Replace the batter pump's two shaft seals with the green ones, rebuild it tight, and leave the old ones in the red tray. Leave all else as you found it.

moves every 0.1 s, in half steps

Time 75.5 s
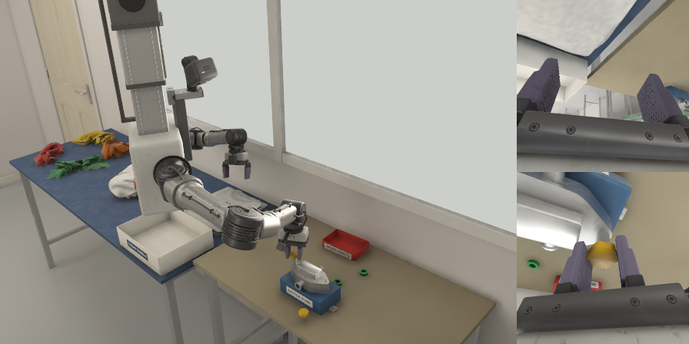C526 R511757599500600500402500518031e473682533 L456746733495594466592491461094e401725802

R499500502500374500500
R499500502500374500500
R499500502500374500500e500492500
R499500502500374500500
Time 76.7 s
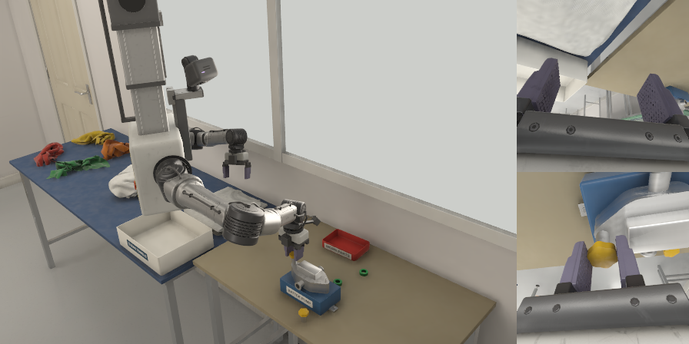C526 R511757599500600500571500430031e474679533 L456746733495594466592491461094e401725802

R500500500500470500500
R499500502500494500500
R500500500
hold
hold
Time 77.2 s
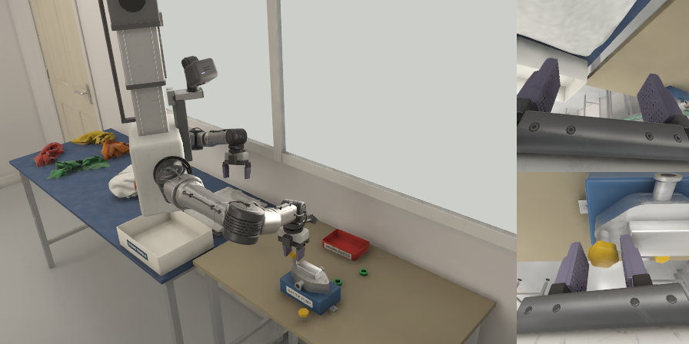C526 R511757599500600500580500440040e474678534 L456746733495594466592491461094e401726802

hold
R500500500500548500500
R500500500500594500500
R500500500500618500500
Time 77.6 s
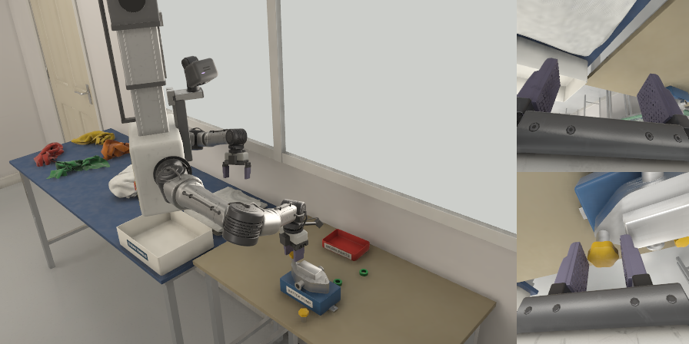C526 R511757599500600500549500413040e474679533 L456746733495594466592491461094e401726802

R500500500500618500500e500502500
R500500500500618500500
R500500500500618500500
R500502500500620500500e500500500
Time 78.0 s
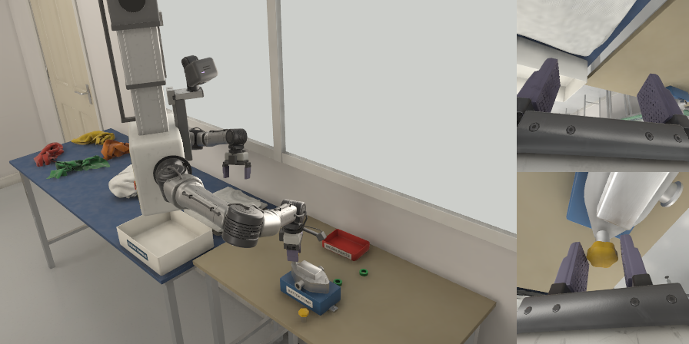C526 R511757599500600500478500402040e474680533 L456746733495594466592491461094e401725802

R499500502500620500500
R502498501500618500500
R500500500500618500500
R500500500500620500500
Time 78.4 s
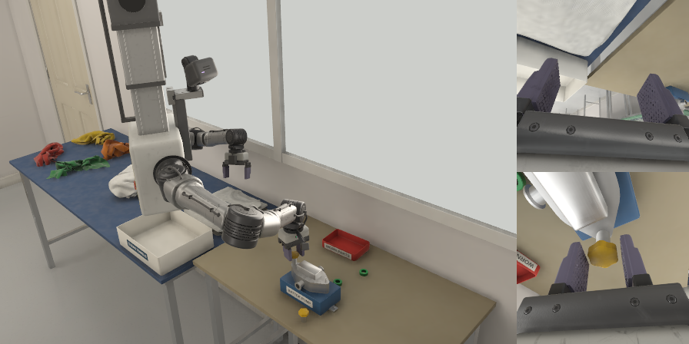C526 R511756599500600500412500452040e474681533 L456746733495594466592491461094e401725802

R498502499500618500500e498500499
R500500500500618500500
R500500500500618500500
R500500500500620500500
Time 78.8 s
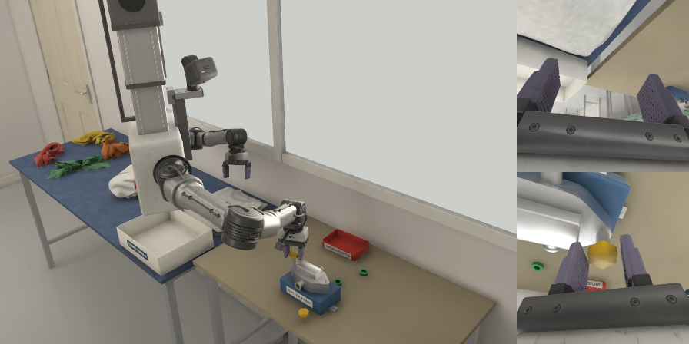C526 R511757599500600500406500533040e473682533 L456746733495594466592491461094e401725802

R500500500500620500500e499502502
R500500500500618500500
R502500501500618500500
R500500500502618501500e500500500 Le502500501
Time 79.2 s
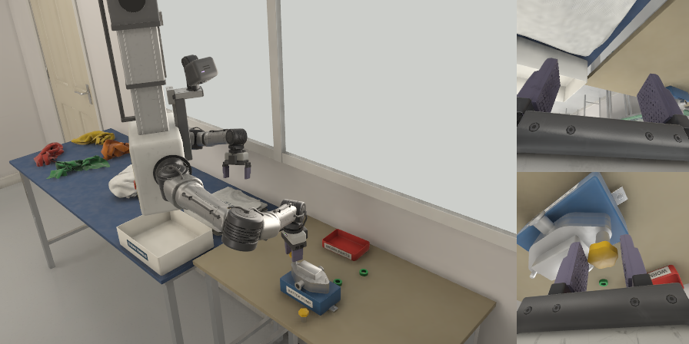C526 R511757599500600500472500596040e473683533 L456746733495594466592491461094e401725802

R500500500500618500500
R500500500500620500500
R499500502500612500480
R500500500500572500500
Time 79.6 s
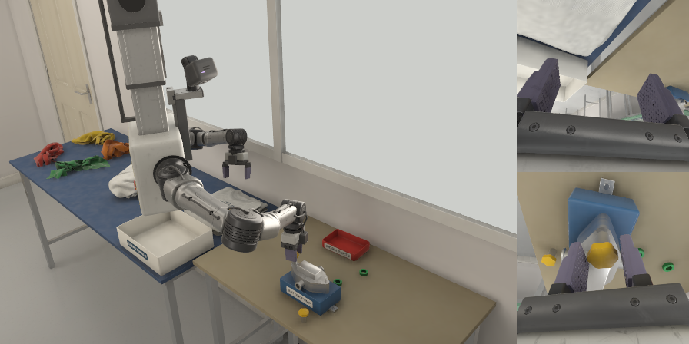C526 R511757599500600500549500587040e473683532 L456746733495594466592491461094e401725802

R500500500500528500500
hold
R500500500
hold
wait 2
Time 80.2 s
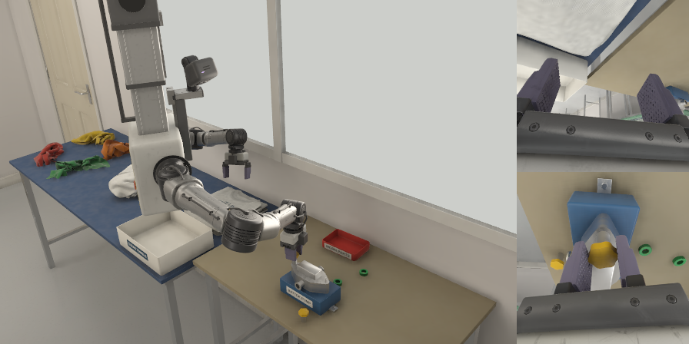C526 R511757599500600500553500585032e473684532 L456746733495594466592491461094e401725802

R500500500500454500500e503494500
R500500500500406500500
R500500500500382500500
R500500500500382500500e502494501 Le500502500
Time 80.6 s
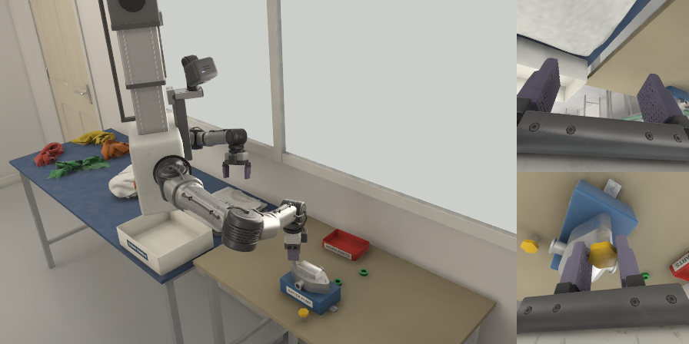C526 R511757599500600500515500599032e473683532 L456746733495594466592491461094e401725802

R500500500500382500500
R500500500500382500500
R500500500500380500500e500494503
R500500500500380500500
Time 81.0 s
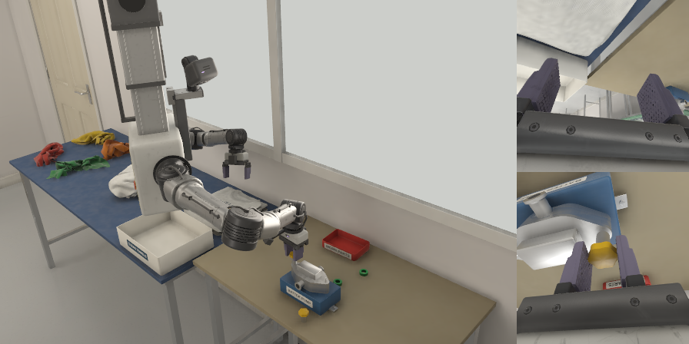C526 R511757599500600500428500570032e473682533 L456746733495594466592491461094e401725802

R499500502500380500500
R499500502500382500500
R499500502500382500500e503494505
R499500502500380500500
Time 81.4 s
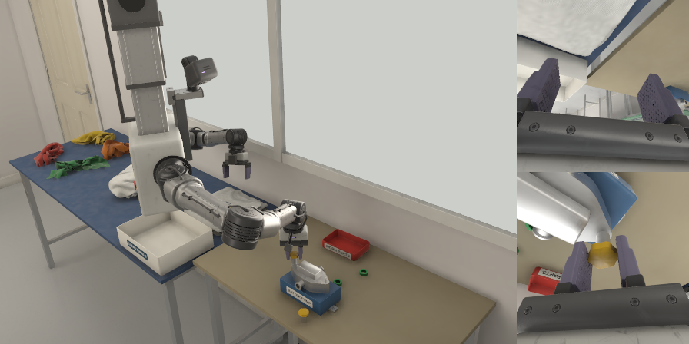C526 R511757599500600500400500504032e473681533 L456746733495594466592491461094e401725802

R499500502500380500500
R499500502500380500500
R499500502500382500500e502490501
R499500502500382500500
